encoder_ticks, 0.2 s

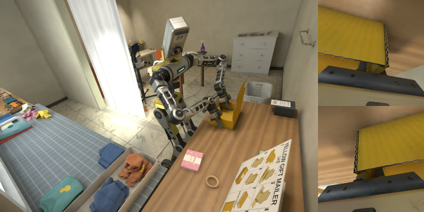R joints 52 27 -82 105 26 -81 77, 451 -59 22, 49 2 -87, -4 100 0, 18. L joints 80 45 -117 115 33 -62 96, 440 179 23, 49 2 -87, -4 100 -1, 18. Torso joints 418. Base. Camera 710 -952 773, -59 62 -52, 78 61 -15
2635,2352,1110,3242,2346,1125,2919,18,2954,2556,713,3357,2429,1346,3143,18,418,0,0,2048

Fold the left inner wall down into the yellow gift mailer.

2664,2365,1125,3311,2386,1062,2930,26,3003,2581,717,3424,2472,1308,3137,26,418,0,0,2048
